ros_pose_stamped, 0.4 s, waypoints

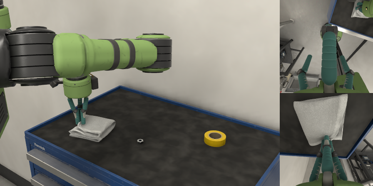R 426 -261 993, 0 0 -100, -100 8 0, 6. L 409 -61 1207, 0 0 -100, 0 -100 0, 102. Camera -570 -331 1517, 91 -11 -41, -13 -99 -2
right_pose: {position: {x: 0.4261, y: -0.2614, z: 0.9933}, orientation: {x: -0.679, y: 0.734, z: 0.002, w: 0.000}}
right_gripper: {position: 0.0056}
left_pose: {position: {x: 0.4088, y: -0.0605, z: 1.2072}, orientation: {x: 1.000, y: 0.000, z: 0.000, w: 0.000}}
left_gripper: {position: 0.1020}

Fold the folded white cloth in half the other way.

right_pose: {position: {x: 0.4174, y: -0.2563, z: 1.0004}, orientation: {x: -0.679, y: 0.734, z: 0.003, w: 0.000}}
right_gripper: {position: 0.0000}
left_pose: {position: {x: 0.4089, y: -0.0606, z: 1.2072}, orientation: {x: 1.000, y: 0.000, z: 0.000, w: 0.000}}
